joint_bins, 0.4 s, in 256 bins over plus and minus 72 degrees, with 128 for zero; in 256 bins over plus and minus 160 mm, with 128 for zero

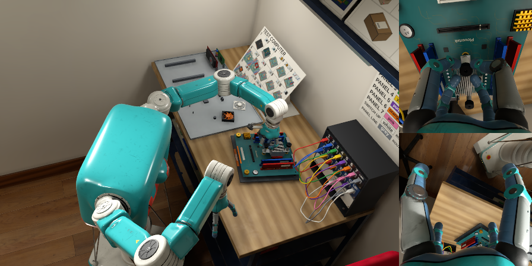R joints 124 66 -81 113 -54 93 149, 367 -176 242, 0 -1 -100, -24 97 -1, 126, tips 0 -73 123, 72 0 123, 0 72 123, -72 0 123. L joints 82 61 -58 86 -88 101 -170, 533 301 99, 0 1 -100, -84 55 1, 26, tips 0 19 122, 19 0 122, 0 -21 122, -20 0 122. Torso joints 310. Base. Camera 388 -826 1326, -9 67 -73, 98 19 5

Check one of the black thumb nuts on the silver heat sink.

128 128 128 128 128 128 128 255 128 128 128 128 128 128 128 128 128 128 128 128 140 128 124 119 134 134 131 60 128 128 129 129 128 129 128 128 129 129 128 129 128 128 128 128
